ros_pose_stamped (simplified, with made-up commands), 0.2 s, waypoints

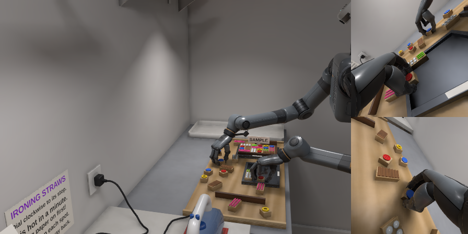R 615 -89 30, 0 0 -100, 72 69 0, 27, tips 17 25 124, 26 69 125, 6 69 125, -13 40 62. L 397 75 39, 22 5 -97, -97 -7 -22, 35, tips 16 -22 123, 26 -72 125, 6 -74 124, -14 -42 56. Base. Camera 280 1515 709, 33 -91 -26, -94 -33 -3
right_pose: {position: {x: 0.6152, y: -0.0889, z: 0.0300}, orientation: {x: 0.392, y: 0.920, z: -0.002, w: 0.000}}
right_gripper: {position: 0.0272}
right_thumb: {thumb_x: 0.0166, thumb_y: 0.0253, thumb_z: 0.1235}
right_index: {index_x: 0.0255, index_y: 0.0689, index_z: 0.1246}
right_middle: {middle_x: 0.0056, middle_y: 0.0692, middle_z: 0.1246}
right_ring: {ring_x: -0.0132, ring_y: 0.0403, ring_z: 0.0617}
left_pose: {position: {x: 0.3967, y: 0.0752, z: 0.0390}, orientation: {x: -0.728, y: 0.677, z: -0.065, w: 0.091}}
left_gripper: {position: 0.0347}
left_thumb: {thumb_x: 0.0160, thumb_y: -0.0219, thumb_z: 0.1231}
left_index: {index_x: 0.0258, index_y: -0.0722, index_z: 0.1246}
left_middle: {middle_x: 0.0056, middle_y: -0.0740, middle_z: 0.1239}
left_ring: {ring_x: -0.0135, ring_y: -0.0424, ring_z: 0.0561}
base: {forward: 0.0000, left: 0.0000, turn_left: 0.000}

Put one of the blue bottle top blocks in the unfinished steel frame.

right_pose: {position: {x: 0.6153, y: -0.0890, z: 0.0378}, orientation: {x: 0.392, y: 0.920, z: -0.002, w: 0.000}}
right_gripper: {position: 0.0127}
right_thumb: {thumb_x: 0.0177, thumb_y: 0.0362, thumb_z: 0.1211}
right_index: {index_x: 0.0256, index_y: 0.0632, index_z: 0.1234}
right_middle: {middle_x: 0.0056, middle_y: 0.0642, middle_z: 0.1226}
right_ring: {ring_x: -0.0132, ring_y: 0.0403, ring_z: 0.0587}
left_pose: {position: {x: 0.3948, y: 0.0742, z: 0.0435}, orientation: {x: -0.718, y: 0.672, z: -0.116, w: 0.138}}
left_gripper: {position: 0.0382}
left_thumb: {thumb_x: 0.0155, thumb_y: -0.0182, thumb_z: 0.1235}
left_index: {index_x: 0.0257, index_y: -0.0726, index_z: 0.1246}
left_middle: {middle_x: 0.0056, middle_y: -0.0730, middle_z: 0.1249}
left_ring: {ring_x: -0.0134, ring_y: -0.0425, ring_z: 0.0560}
